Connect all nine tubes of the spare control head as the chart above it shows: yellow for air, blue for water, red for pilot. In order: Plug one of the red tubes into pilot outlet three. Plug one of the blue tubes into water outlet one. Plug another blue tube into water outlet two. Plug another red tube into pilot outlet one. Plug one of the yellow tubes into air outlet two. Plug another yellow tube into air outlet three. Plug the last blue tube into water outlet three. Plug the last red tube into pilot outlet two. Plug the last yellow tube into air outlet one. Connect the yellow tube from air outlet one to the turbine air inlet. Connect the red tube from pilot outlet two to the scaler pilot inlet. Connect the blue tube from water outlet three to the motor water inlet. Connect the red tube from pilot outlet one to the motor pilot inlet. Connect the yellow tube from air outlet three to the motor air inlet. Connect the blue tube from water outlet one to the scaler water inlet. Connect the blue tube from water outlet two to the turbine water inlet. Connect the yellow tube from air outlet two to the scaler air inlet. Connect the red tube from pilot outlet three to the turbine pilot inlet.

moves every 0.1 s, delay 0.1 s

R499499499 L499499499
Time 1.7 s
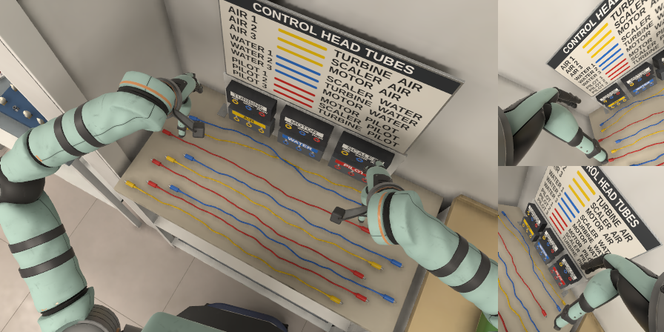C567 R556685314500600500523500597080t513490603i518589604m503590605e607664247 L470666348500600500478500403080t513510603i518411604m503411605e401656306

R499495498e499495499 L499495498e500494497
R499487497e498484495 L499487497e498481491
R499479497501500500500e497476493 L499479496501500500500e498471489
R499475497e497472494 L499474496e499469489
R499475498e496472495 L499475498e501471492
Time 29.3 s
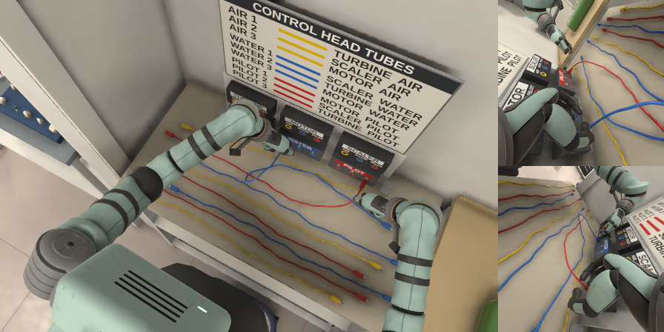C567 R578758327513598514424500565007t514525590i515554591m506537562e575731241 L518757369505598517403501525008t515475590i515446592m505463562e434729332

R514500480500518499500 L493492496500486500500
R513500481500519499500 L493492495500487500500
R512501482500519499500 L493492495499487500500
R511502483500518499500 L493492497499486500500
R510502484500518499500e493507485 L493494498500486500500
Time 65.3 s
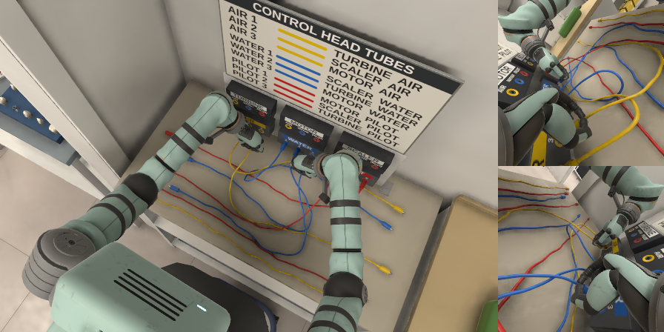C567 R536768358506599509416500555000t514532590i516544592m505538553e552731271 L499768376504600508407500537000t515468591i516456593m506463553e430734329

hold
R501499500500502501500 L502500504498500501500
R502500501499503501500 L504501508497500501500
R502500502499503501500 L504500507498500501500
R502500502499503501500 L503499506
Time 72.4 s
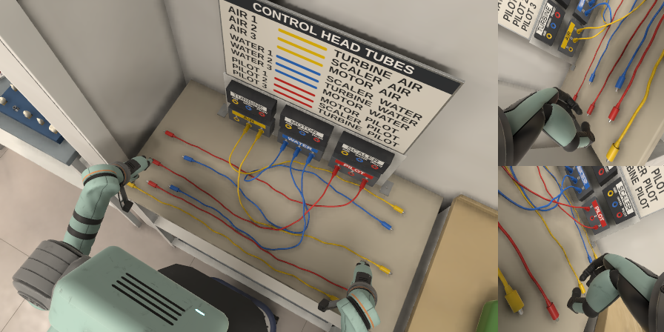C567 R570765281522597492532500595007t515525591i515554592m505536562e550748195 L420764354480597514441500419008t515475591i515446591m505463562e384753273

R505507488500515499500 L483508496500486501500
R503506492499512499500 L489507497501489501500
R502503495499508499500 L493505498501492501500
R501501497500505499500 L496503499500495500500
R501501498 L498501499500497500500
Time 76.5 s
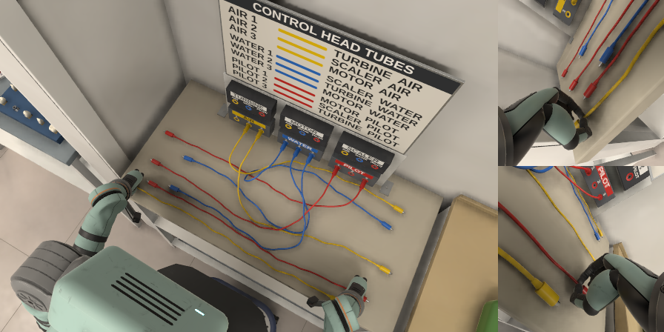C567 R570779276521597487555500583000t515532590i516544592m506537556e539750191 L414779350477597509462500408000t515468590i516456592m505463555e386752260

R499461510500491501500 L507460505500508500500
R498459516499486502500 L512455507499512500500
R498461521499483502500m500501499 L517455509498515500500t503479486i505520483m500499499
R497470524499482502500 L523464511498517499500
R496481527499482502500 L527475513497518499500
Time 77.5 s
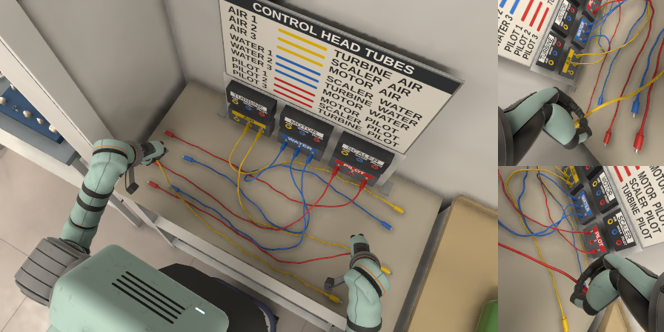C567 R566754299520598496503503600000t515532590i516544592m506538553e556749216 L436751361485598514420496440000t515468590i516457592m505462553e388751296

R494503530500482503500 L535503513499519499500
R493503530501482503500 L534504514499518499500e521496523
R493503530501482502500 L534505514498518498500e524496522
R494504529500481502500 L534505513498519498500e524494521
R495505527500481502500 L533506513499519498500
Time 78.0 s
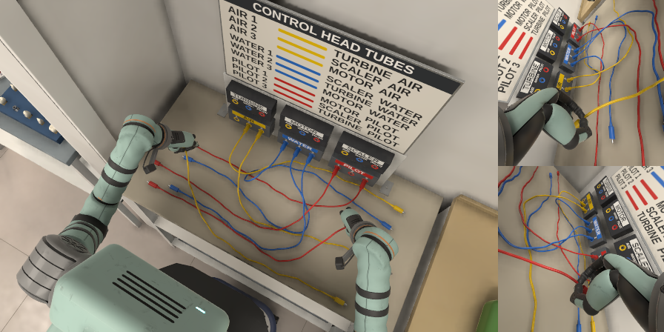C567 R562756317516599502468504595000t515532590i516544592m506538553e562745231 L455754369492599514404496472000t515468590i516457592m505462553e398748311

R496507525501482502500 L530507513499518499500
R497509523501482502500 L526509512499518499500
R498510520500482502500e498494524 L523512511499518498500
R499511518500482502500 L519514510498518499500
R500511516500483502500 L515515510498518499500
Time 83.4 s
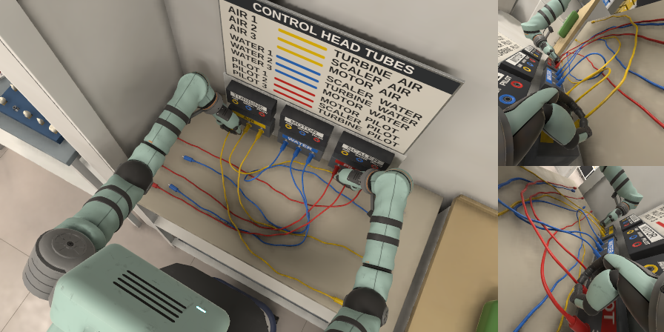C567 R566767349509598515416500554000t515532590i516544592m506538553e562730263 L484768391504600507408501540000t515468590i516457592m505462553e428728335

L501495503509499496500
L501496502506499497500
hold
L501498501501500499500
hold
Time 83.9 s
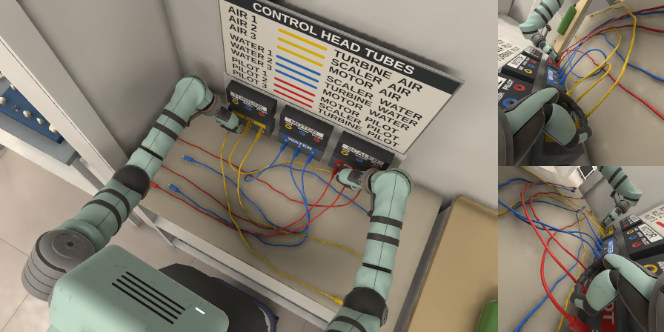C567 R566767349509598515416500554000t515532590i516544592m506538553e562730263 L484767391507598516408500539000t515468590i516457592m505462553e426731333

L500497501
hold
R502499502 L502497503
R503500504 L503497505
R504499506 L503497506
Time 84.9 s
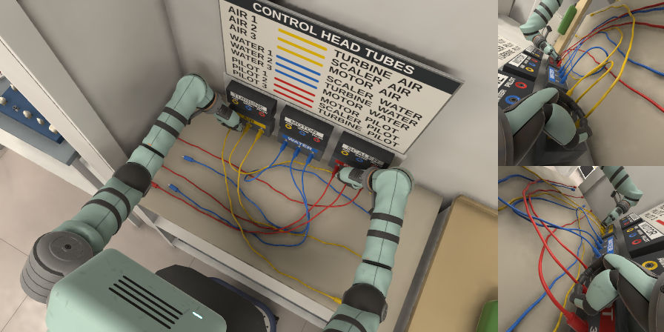C567 R566767350510598516415500553000t516532590i516544592m506538553e562728266 L485767393508598516408501539000t516468590i516456592m505462553e428728335

R503499504 L502498503
R501499502 L501498502
R501498501 L500498500
R500498500 L500498499
R500498499 L500498499
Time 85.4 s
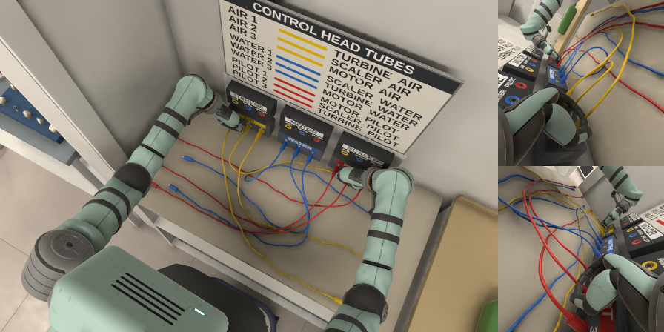C567 R566767350510598516415500553000t516532590i516544592m506538553e562729265 L485767393508598517408501539000t515468590i516456592m505462553e427729334

L500497499
R500498500
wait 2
R500498499 L500498499
R499498498i505480483m500500499 L499498498t503479485i505520482
Rt501515491i503486489m500500501 Lt502485490i504514488m500500502
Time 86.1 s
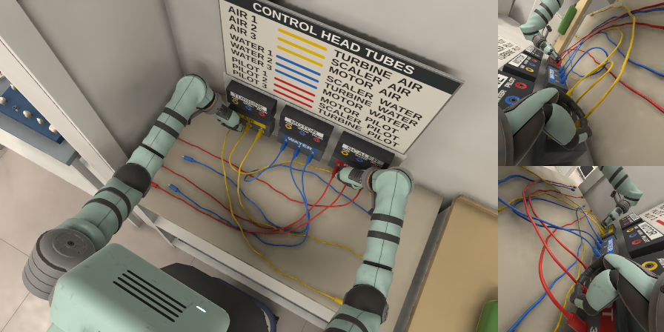C567 R566767350510598516415500553000t515532590i516544592m506538553e562729264 L485767393508598516408501539000t515468591i516456593m505462553e426730334

Rt500503497i501499496m500499504 L499498498t500497497i500501496m500501506
Rt499494500i499508499m500498507 Lt499505500i499491499m500501505
Rt499493501i498510500m500499507 Lt500507500i499490499m500501507
Rt499492501i498509500m500500505 Lt500507501i499490500
Rt500496501i499504501m500501503 Li499496501
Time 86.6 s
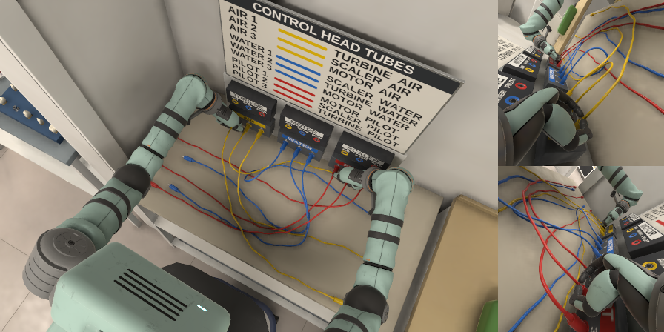C567 R566767350509598515416500554002t515528590i515550591m506536559e562730264 L484767393508598517408501539002t515472590i515450591m505464559e426730334

Rt500499500 Lt500501500
R499497498i500499500 Li500501500
R498490496 L499495498
R496483492 L498491496
R493480481 L497488495
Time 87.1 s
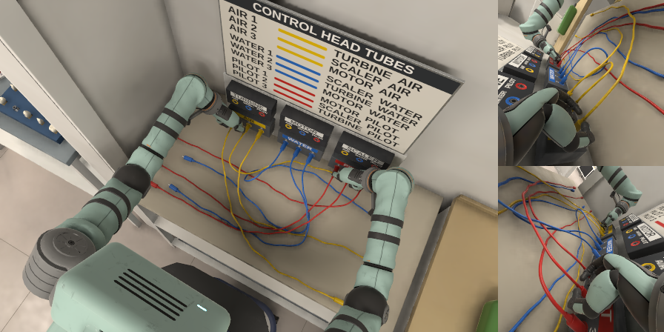C567 R566766349510598516416500554008t514525590i515554592m506537562e563730263 L484766392508598517408501539008t515475590i515446592m505464562e426730334

R490481470500501500500e505513476 L497486494
R489487460500505500500e504518465 L496484492500499500500
R490493454499510500500e504520457 L494481491500498500500
R492497457499514500500e501518457 L491479490500497500500
R495500463500516500500e497515461 L489479488499497500500
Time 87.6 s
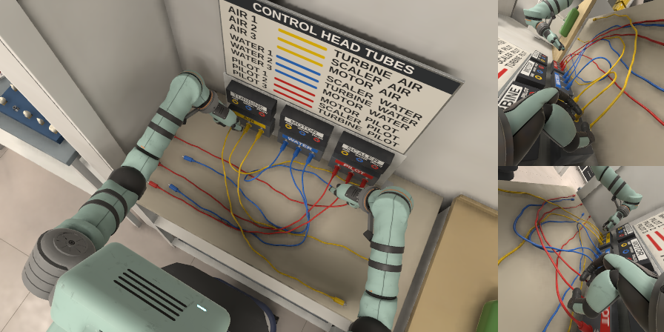C567 R561758332512598515420501561008t514525590i515554592m506537562e565738246 L483759389507598517407500537008t515475590i515446592m505464562e422732333

R497501467500518500500e494513464 L488478487499496500500
R497501468499518500500e492512467 L488478487499495500500
R497501469499517500500 L488477487499495500500
R497501469500517500500 L487478487499495500500
R497501470500518499500 L486478488499495500500
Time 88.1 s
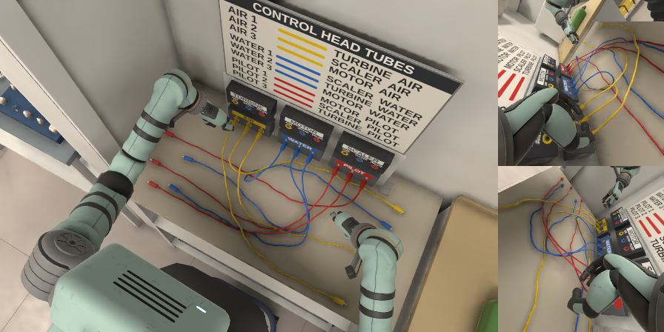C567 R560759313517598510445501583008t514525590i515554592m506537562e562745225 L476747382506598517404500529008t515475590i515446592m505464562e414734332

R497501472500518499500 L485478490499495500500e485497502
R497502474500518499500 L482481498499493500500e487496503
R497503475499518499500 L480485507499491500500e487494504
R497503477499517499500 L482491516499491500500e491493504
R497503478500517499500 L485496521499492500500e498494504
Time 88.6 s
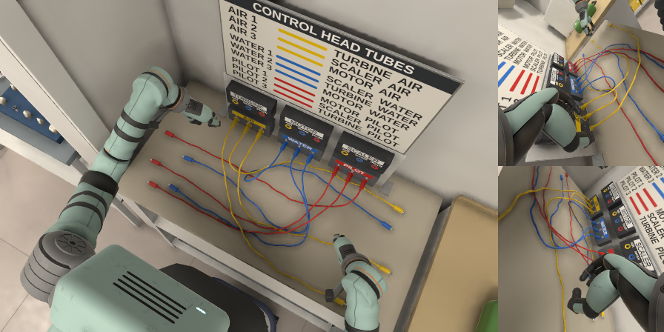C567 R559760298521598504477501597008t514525590i515554592m506537562e553750210 L467736380504599517401501516008t515475590i515446592m505464562e405732332

R497504479500518499500 L488498523500492500500
R497505480500518499500 L492499523500491501500
R497504481500518499500 L495498522500491501500
R498504482500518499500 L497498519500492500500
R498506483500517499500 L499499515501494500500
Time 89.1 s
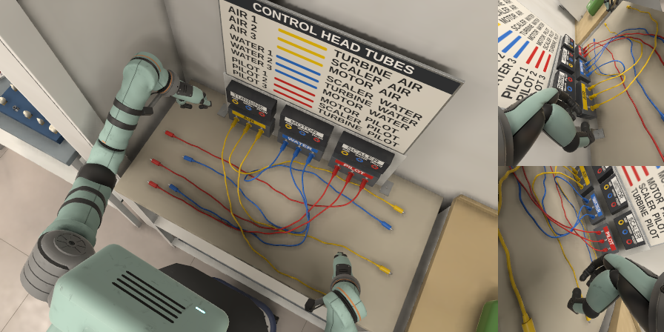C567 R557763286522597497512501599008t514525590i515554592m506537562e540753200 L461736393500599515400500500008t515475590i515446592m505464562e405728336

R497506485500517499500 L500499512501495500500
R497506486499517499500 L500498510500496500500
R498506487499516499500 L500498507500496500500
R498505490500514499500 L500498505
R498503492500511499500e491500497 L500498504501498501500
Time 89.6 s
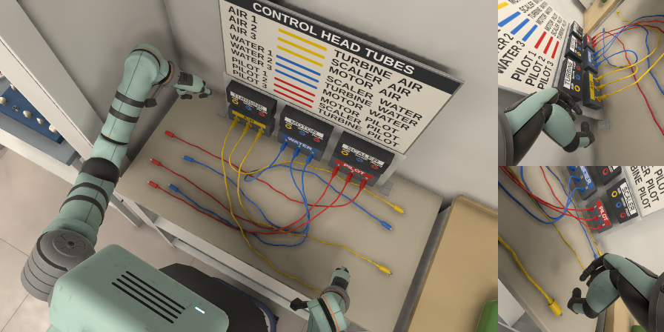C567 R556767278521597489543501590008t514525590i515554592m506537562e526755196 L461736400499599515400501490008t515475590i515446592m505464562e408726338

R499502494500507500500e501499497 L500498502
R500501496500504500500e504499498 L500498500
R500500498500502500500 L500498500500499500500
R500500499500501500500 L500498500
hold
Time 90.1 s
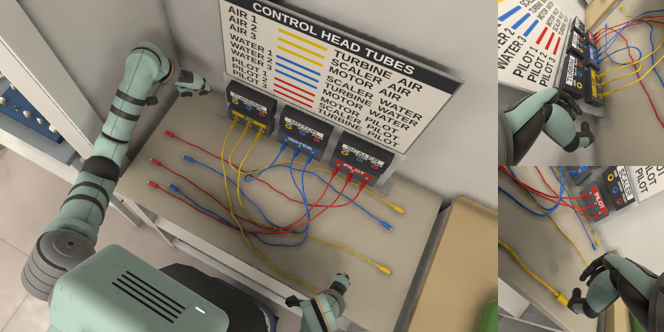C567 R556768275520597486555500584008t514525590i515554592m506537562e524754195 L461736402498599515401500488008t515475590i515446592m505464562e408725338

hold
L500499499
hold
L500498499
hold
R499502497
R499509495501499499500
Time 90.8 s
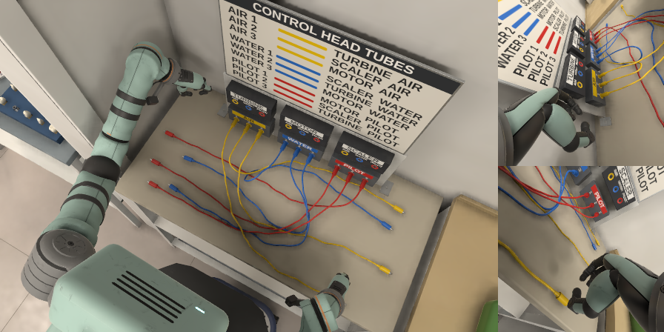C567 R556769275520597486555501584008t514525590i515554592m506537562e524754195 L461736402498599515401500488008t515475590i515446592m505464562e408725338

R499516494501498499500
R498521494500498500500
R498519495500498500500
R499514497
R500508499t500504500i500495500
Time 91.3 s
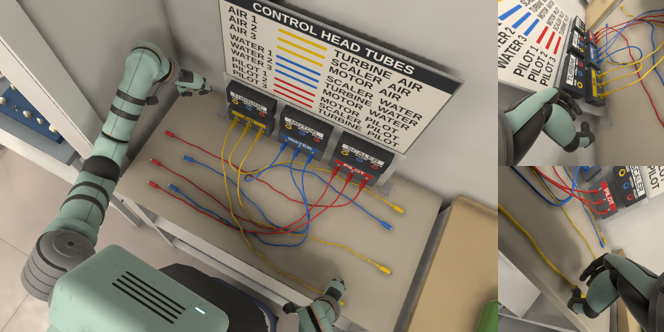C567 R555778273522597487552500585008t514525590i515554592m506537562e527751187 L461736402498599515401500488008t515475590i515446592m505464562e408725338

R500504500
R500502499i500495500
Rt500502500i500495500
Ri500495500
Rt500502500i500495500
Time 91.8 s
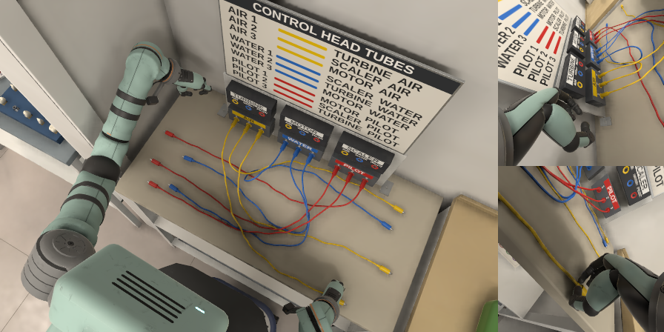C567 R555781273522597487552500585001t514529591i515547592m506537562e527751186 L461736402498599515401500488008t515475590i515446592m505464562e408725338

Rt500503500i500496499
Rt501503499i501496498
Rt502511493i503489492m500500498
Rt503519488i504482486m500500497
Rt503521486i505480484
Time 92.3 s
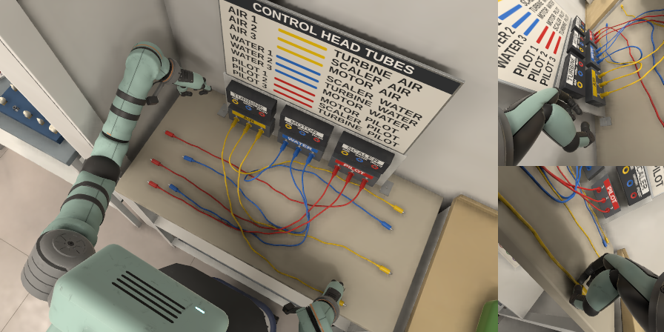C567 R555781273522597487552500585000t515531590i516544592m506537561e527751186 L461736402498599515401500488008t515475590i515446592m505464562e408725338

Rm500500497
hold
R500494500t503520487m500500497
R501486502e502503507
R503477508501498500500e506505513
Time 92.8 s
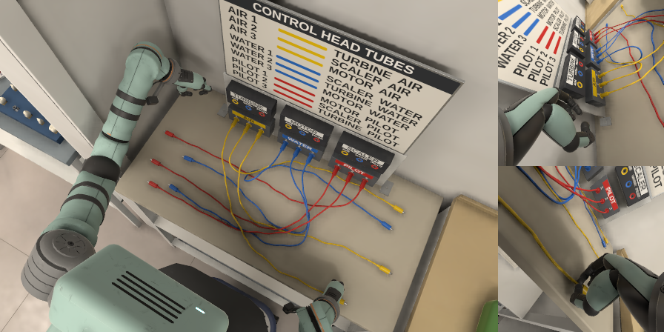C567 R555779273522597487552500585000t515532590i516544592m506537557e527751186 L461736402498599515401500488008t515475590i515446592m505464562e408725338

R505468515502494501500t503520486m500500498
R506463521503489502500
R507460526504485502500
R505460529505483503500m500500498e528504536
R501463531506482503500
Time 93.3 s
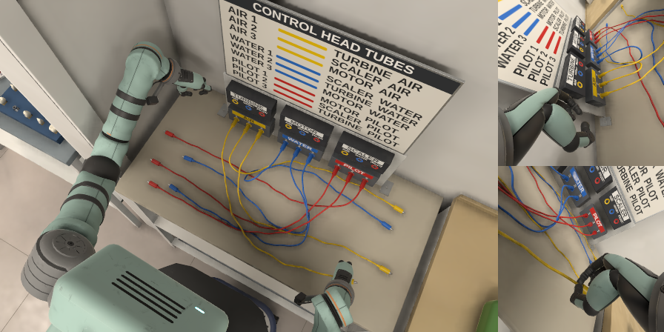C567 R558760285520598497535496594000t515532590i516544592m506537555e534754200 L461736402498599515401500488008t515475590i515446592m505464562e408725338

R495467532506482503500
R488473533505483503500
R481479535505483503500
R473484537506483503500
R467489537506483503500
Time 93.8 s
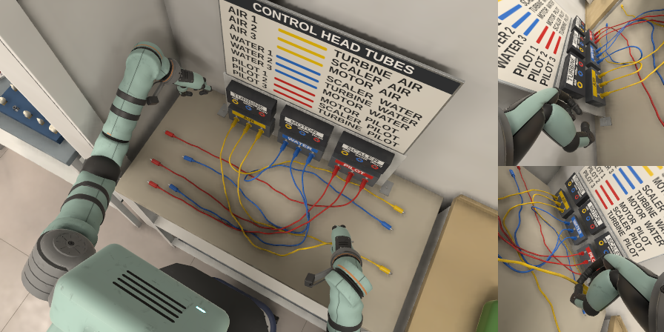C567 R551746305513598512502488599000t515532590i516544592m506537553e547754220 L461736402498599515401500488008t515475590i515446592m505464562e408725338

R464493536506484503500e496499530
R462496535505484503500e492499529
R461498535505484503500e492497528
R461498536506485503500e494495526
R461498535506485503500e505491526
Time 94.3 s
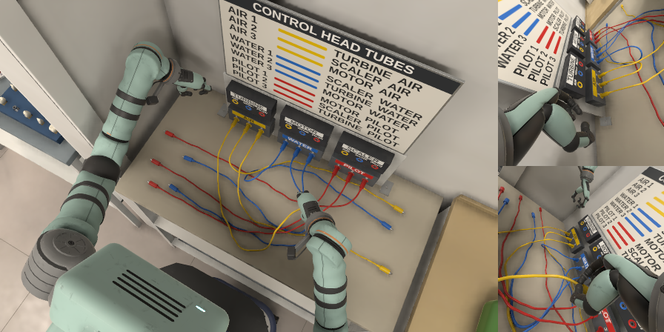C567 R530743326503597523473478594000t515532590i516544592m506537553e545752238 L461736402498599515401500488008t515475590i515446592m505464562e408725338

R461498535505485503500e508488527
R462499535505485503500e509485529
R462498535506485503500e506484530
R462498535506485503500e505481532
R461498534505484504500e506477534
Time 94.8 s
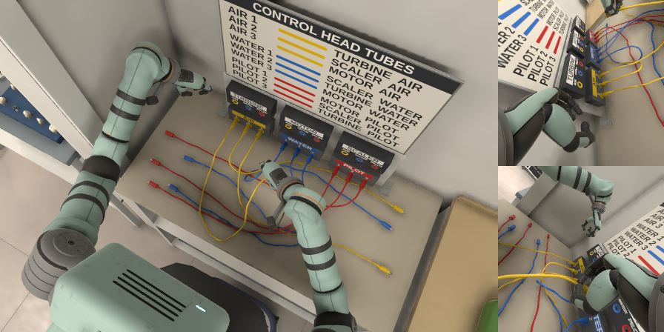C567 R508743347490595531448469580000t515532590i516544592m506537553e548745254 L461736402498599515401500488008t515475590i515446592m505464562e408725338

R461499535505485504500e502474535
R462499535506485503500e499470537
R462498535506485503500e497464539
R465499536505487503500e489462540
R471500539504490502500e473468537
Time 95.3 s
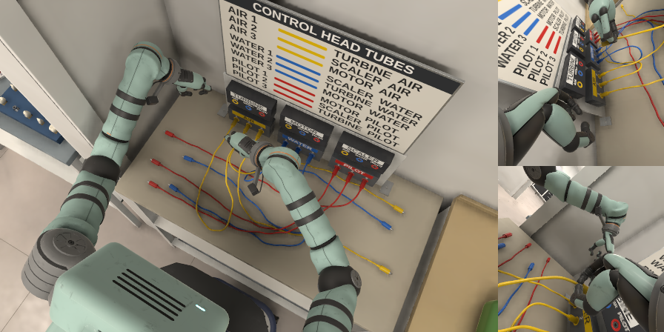C567 R486742367476591533429460558000t515532590i516544592m506537553e549728275 L460736402498599515401500488008t515475590i515446592m505464562e408725338

R480501537503493502500t503520486i505480483m500501500
R490501531
R499501522
R504501513
R505500507e492488507
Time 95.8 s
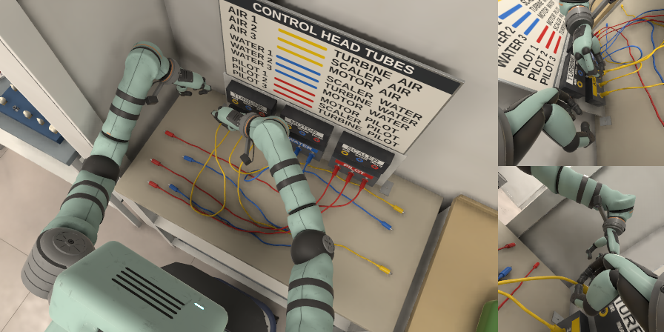C567 R479743385470590533425457551000t515532590i516544592m506538553e533714290 L460736402498599515401500488008t515475590i515446592m505464562e408725338

R503499502e497490505
R502499500e498495503
hold
hold
hold
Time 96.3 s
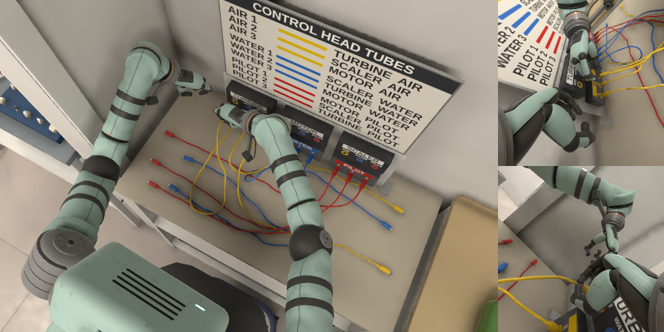C567 R480743387471589534426456551000t515532590i516544592m506538553e531711292 L460736402498599515401500488008t515475590i515446592m505464562e408725338

hold
hold
hold
R502497497
hold
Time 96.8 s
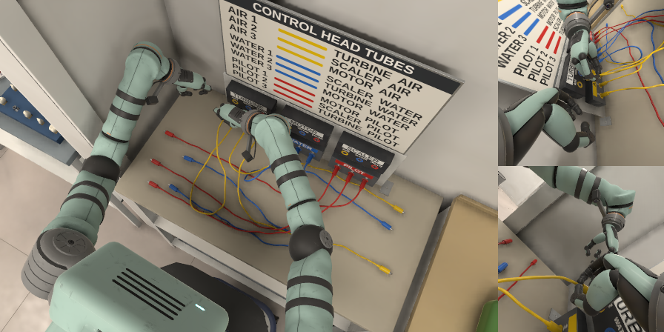C567 R480743387471589534426456551000t515532590i516544592m506538553e531711292 L460736402498599515401500488008t515475590i515446592m505464562e408725338

hold
hold
R500497497 L500500498e497499502
Re502503502 L501504498e484496505
Re505507503 L501509499e476495508
Re507510504 L500512499e476497509
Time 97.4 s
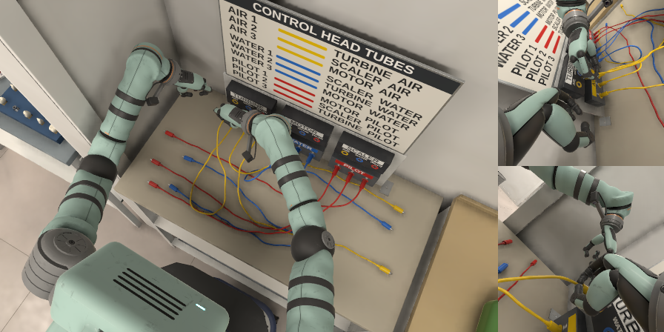C567 R480743386471589534426456551000t515532590i516544592m506538553e533712292 L461737402498599515401500488008t515475590i515446592m505464562e405725339

Re508512505 L500513499e478499509
R501497499e507510505 L499511499e481497508
R498510499e494502499 L500501499500500500500
Re491507499
hold
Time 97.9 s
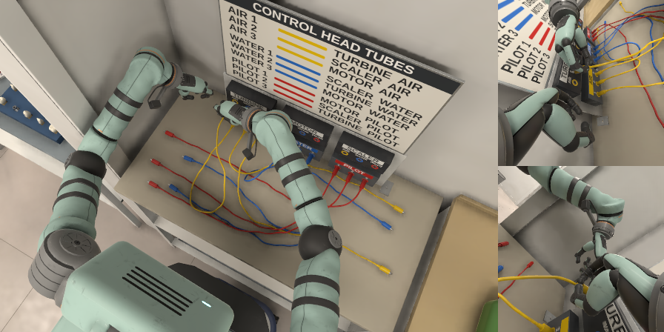C567 R480742387471589534426457551000t515532590i516544592m506538553e535713293 L461741402497599515401499488008t515475590i515446592m505464562e399724341

hold
hold
hold
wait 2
Le513508498
Le523515495
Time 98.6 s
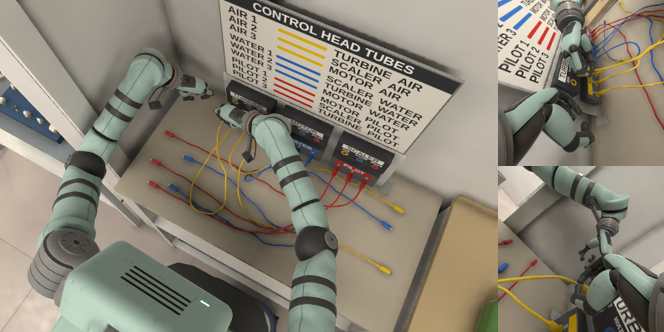C567 R480743386471589534426456551000t515532590i516544592m506538553e535714293 L461741402498599515401499488008t515475590i515446592m505464562e399724341

Le526515495
Le520510497
hold
hold
R501499501499500500500
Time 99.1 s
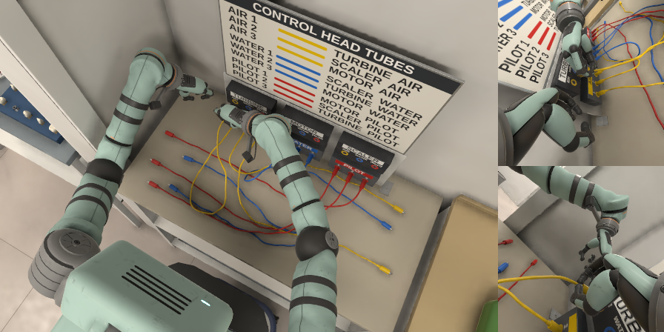C567 R480743387471589534426456551000t515532590i516544592m506538553e535714293 L461741402498599515401499488008t515475590i515446592m505464562e408731338

R502501504498499501500
R502502505498499502500
R502501505498499502500
R502500504
R503499504
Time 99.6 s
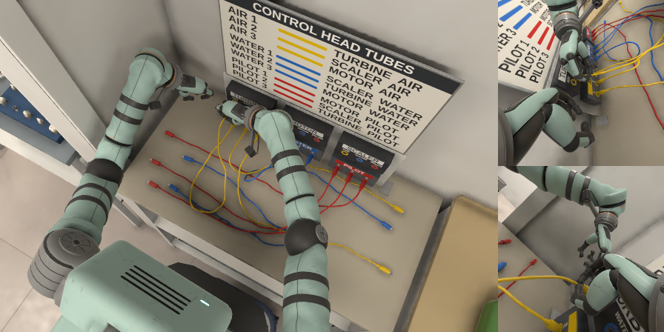C567 R481745390468590530426456551000t515532590i516544592m506538553e529711295 L461741402497599515401499488008t515475590i515446592m505464562e408731338

R504498503
R502497501
R502496499e496489503
R502495498e501493502
R504494498e502495501
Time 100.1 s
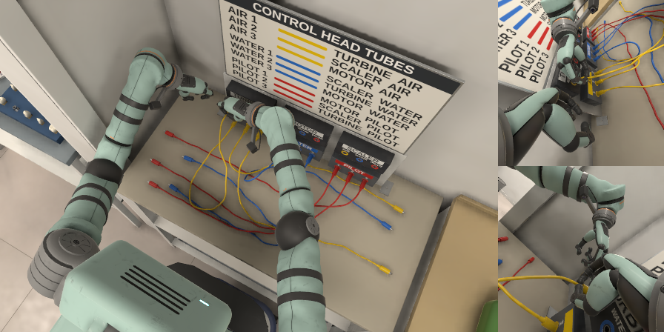C567 R482744392468590530426457551000t515532590i516544592m506538553e524705297 L461741402497599515401499488008t515475590i515446592m505464562e408730338

R505494498501501499500e504498500
R505493499504503497500e517505497
R505494499507505495500e526509494
R505496499509506494500
R504497499509505494500
